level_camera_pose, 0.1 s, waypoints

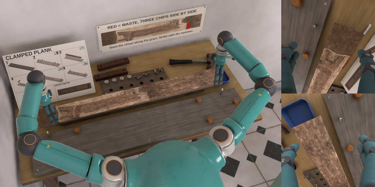R 402 1248 1186, 0 100 -1, -2 -1 -100, 126, tips 0 -73 145, 12 72 147, -12 72 147. L -436 1250 927, 0 100 -2, -58 1 82, 126, tips 0 73 146, 12 -72 146, -12 -72 147. Base. Camera 1376, 0 77 64, 100 0 0
R601812547500600499498499400126t500500500i500500500m500500500 L391813482500600498442501582126t500500500i500500500m500500500 B500500500

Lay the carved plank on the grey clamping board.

R602812554501600500514500401126i500499500 L386812487499600499456501590126
